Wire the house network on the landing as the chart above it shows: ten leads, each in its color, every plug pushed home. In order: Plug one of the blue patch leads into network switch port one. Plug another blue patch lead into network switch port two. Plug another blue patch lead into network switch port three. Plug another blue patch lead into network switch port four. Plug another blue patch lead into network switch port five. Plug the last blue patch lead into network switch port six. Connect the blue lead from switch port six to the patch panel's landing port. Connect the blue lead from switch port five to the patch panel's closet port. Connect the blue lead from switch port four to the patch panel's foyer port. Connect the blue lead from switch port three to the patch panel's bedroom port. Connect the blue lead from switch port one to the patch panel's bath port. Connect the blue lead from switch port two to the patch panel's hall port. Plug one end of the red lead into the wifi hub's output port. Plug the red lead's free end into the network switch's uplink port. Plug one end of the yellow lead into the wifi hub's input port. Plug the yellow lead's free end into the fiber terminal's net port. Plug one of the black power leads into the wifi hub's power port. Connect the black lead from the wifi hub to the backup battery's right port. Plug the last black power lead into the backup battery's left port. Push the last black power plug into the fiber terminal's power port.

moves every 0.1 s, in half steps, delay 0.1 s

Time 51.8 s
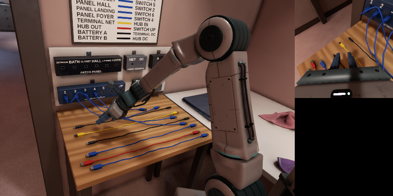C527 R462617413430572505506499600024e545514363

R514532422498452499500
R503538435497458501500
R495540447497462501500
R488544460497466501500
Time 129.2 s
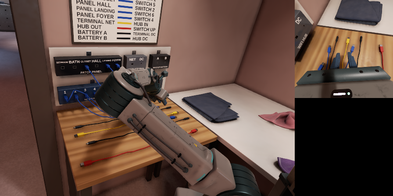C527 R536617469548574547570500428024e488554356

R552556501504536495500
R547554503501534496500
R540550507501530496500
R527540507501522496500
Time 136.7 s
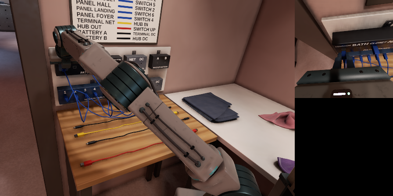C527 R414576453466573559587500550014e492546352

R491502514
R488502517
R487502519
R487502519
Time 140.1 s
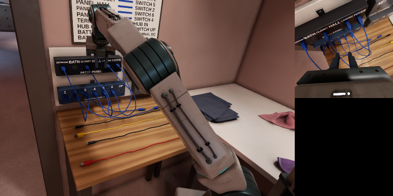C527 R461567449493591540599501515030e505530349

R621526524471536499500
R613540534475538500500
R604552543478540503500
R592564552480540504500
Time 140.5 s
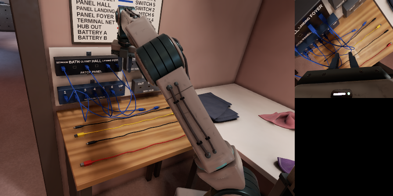C527 R486572454502598522599501489030e510530358

R579574558484538503500
R570582562489538502500
R565584564492538504500e502552575
R562586565492538504500
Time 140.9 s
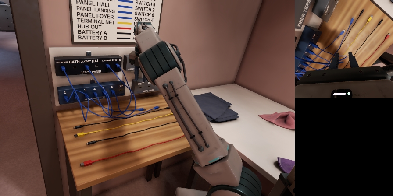C527 R503587466504600509592500461030e512537373

R557588563492538504500
R546586558494536504500
R531582546496530505500
R512578534498526506500
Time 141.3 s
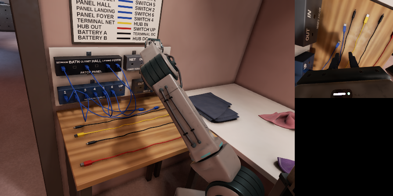C527 R515605479502600502578499438030e515549390

R494574523499524504500
R479572512499520502500
R468568506500516500500
R466562501500514500500e475538504
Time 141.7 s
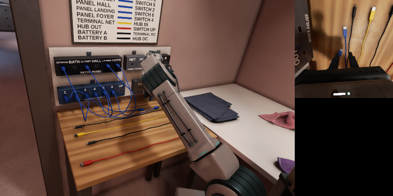C527 R515621485500600500566500425030e515558396

R466556499500512500500
R475546498500510500500
R484528499500506500500
R491512501
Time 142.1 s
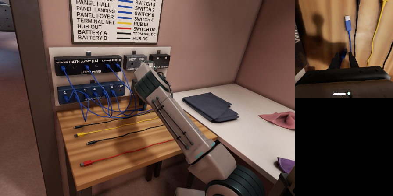C527 R508633485500600500559500419030e511565397

hold
hold
hold
R499506497
R497512497
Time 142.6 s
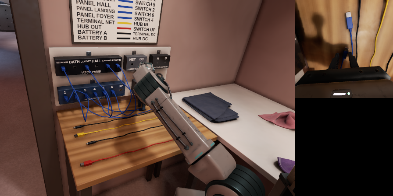C527 R507635485500600500558500419030e510566397

R497516497
R498516499
R500514500502502501500
R500510500
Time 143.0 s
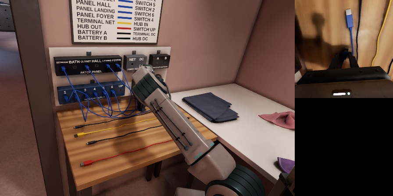C527 R506638484500600500558500419030e510567397

R500506500500500500500
R500508500498500499470
hold
hold
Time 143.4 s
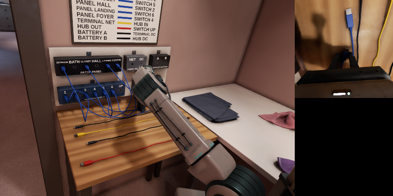C527 R507639484500600500558500418018e509567397

hold
R500506500500498500500
R513494500500490500500
R528478497500482500500
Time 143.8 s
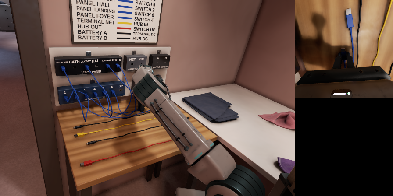C527 R507639484500600500558500418014e509567397

R544464481502478501500
R554462459500478500500
R558470433500482500500e489432446
R560478410500488500500
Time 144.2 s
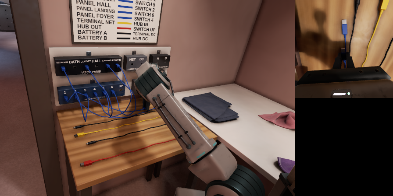C527 R515633480500600501569501428014e511559393

R550484395499494497500
R534490387499498497500
R511498386498504499500
R494504382498510499500e480452409
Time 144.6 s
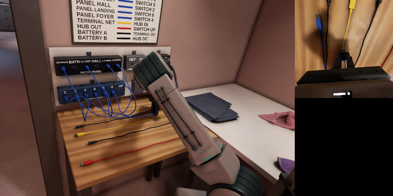C527 R525630460500600501573501432014e508543377

R479510387499516497500e476466409
R469514397499518497500e480474415
R472516419498516499500e484484434
R476520441500514500500
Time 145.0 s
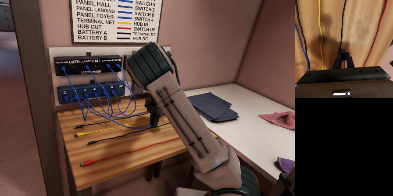C527 R522632437500600501566500425014e505534359

R479526463500514500500
R481530475500512500500
R487526487498508499500
R491516495500506500510
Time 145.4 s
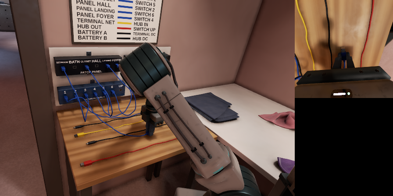C527 R517637427500600501559500419014e502535352

R496508499
hold
hold
hold
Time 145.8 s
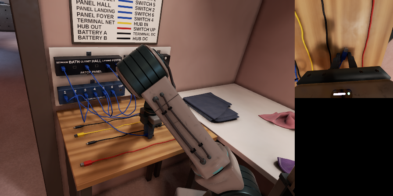C527 R516639426500600501556500417024e501536352

R499504497508500490500
R499502497516500478500
R499502497523498463500
R499500497530500455500
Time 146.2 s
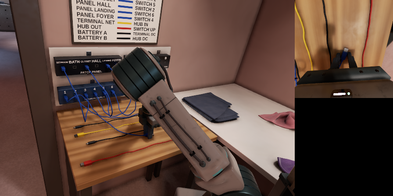C527 R516639426508600506556501417024e498537347

R498500499533500452500
R496500499536500451500e421620402
R496500499532500454500
R497500501528500461500
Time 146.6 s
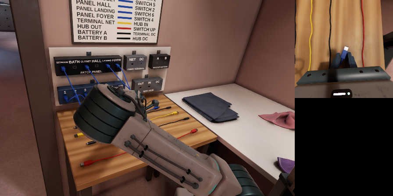C527 R516638426540588527557500418024e482556328

R499502502520500473500
R499502502512500483500
hold
R500504500
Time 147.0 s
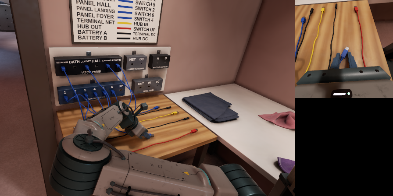C527 R516637426558571540557500418024e475575317

hold
hold
hold
hold
R502500501500500500506
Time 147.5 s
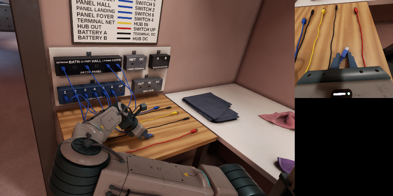C527 R516637426558571540557500418024e475575316

R504498499
R508498501
R506498502499500502470
R504498501
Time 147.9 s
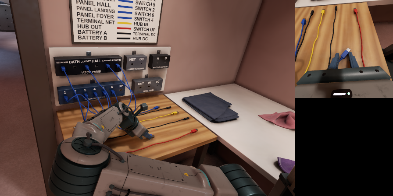C527 R517637426558570540557500418025e475575316

hold
hold
R501498498
R499482489501498498500
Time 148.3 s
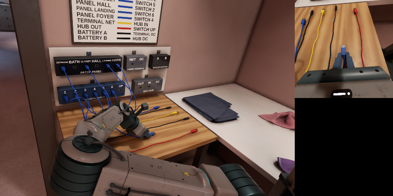C527 R517637426558571540557501418014e475574317

R494464479500496500500
R489458477500488500500
R482460483500478500500
R472468490501464498500
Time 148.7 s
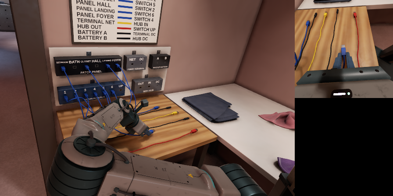C527 R515630422555571544562500421014e478570311

R458472492500454500500
R433474480500446500500e545446437
R412474462500442500500
R395474448501444498500
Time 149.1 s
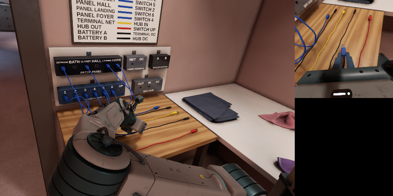C527 R504624419537571560585500447014e485559300

R393474443500448500500
R388466450500452500500
R391456461500454500500
R394442483500456500500
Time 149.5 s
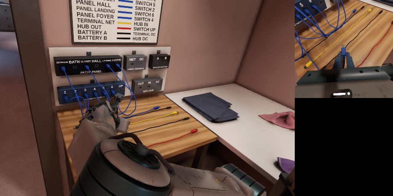C527 R481617407513570570598500482014e497550287

R399428504499458502500
R413416527499464502500
R424410544500468500500
R433408555500472500500
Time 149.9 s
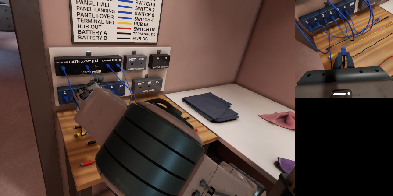C527 R461601409493571570599500510014e505538291

R440406560500476500500
R442410565499478502500
R443418569499478502500
R449438569502478501500
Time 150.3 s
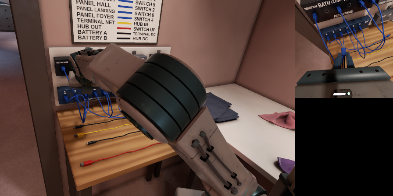C527 R448582422480571568596500528014e508529307

R452460566502482501500
R453480564499484502500
R455494565499486502500e478516573
R461506567500486500500e474522569
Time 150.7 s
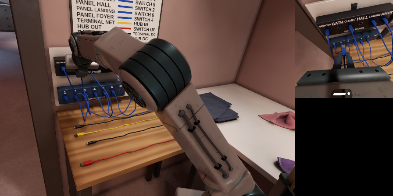C527 R438574436472571565592500540014e506527324

R461514565500488500500
R464518564499490502500
R469516555499490502500
R479512537
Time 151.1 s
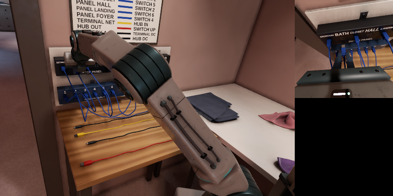C527 R430576450467571562588500547014e501533339

R489508521502496501500
hold
hold
hold
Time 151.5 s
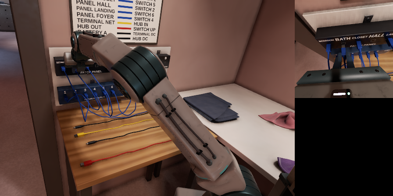C527 R428577454465570562587500550014e499535345

hold
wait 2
R499498504
R497494508
R497492509
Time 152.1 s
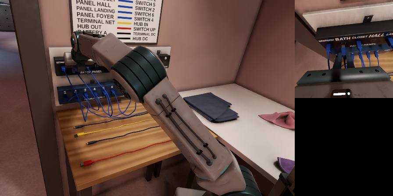C527 R428577454465570562587500549014e499535345

R497494509
R494496513
R492500516504500501500
R489504520
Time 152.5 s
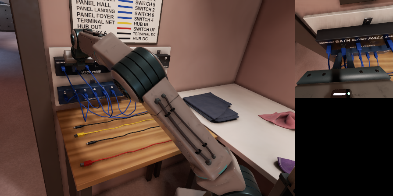C527 R428576455465571561587500549014e499536347

R486506523
R485510527
R496506505500500500500 B500500500
hold
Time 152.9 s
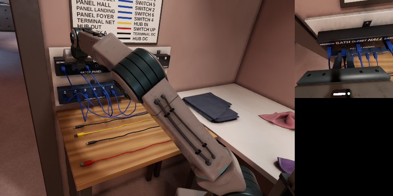C527 R427575456465571561587500549014e498537348

hold
hold
hold
hold
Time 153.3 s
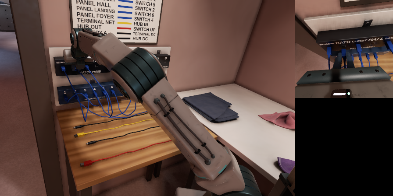C527 R427575456465571561587500549014e499536348

hold
R499502502
R500502500
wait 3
R504504493
R507508485
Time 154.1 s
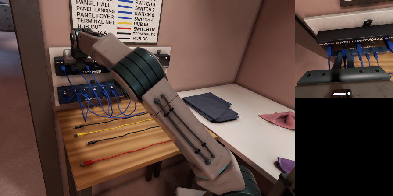C527 R427576455465571562587500549014e499536347

R506508489
R501510496
hold
hold
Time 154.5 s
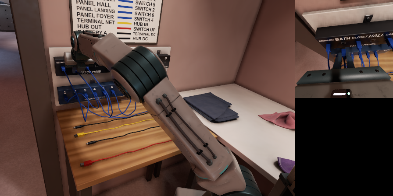C527 R428578454465571561587500549014e499535345

hold
hold
hold
R499496504
R498492506
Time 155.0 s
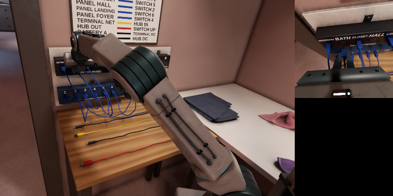C527 R428578454465571561587500549014e499535345

R497492508
R496490505
R497492508
R497494509
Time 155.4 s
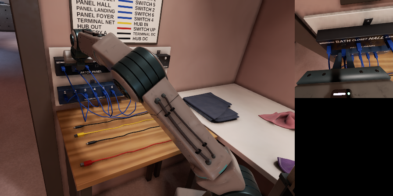C527 R427576455465571561587500549014e499536347

R496496511
R494498513
R490500516
R489502520
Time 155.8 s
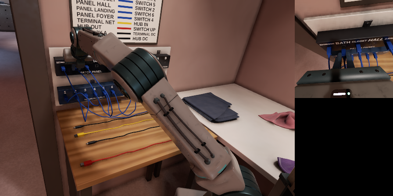C527 R427575456466572560587500549014e499537349

R486504523
R483506526
R483510530
R497508503500500500500 B500500500
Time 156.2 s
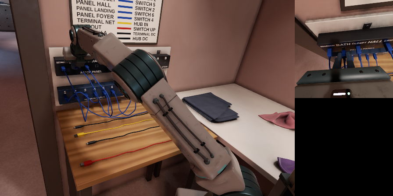C527 R427573457466572561587500549014e498538351

hold
hold
R499498502500500500500
hold
